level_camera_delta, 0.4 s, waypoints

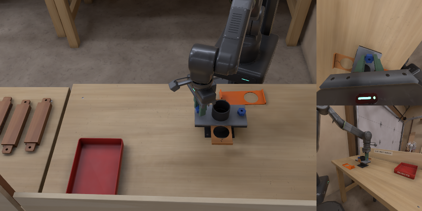R 86 876 691, 0 100 0, -37 0 93, 25. Base. Camera 972, -5 78 63, 100 6 0

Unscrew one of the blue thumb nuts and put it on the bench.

R481492509500572500475 B500500500
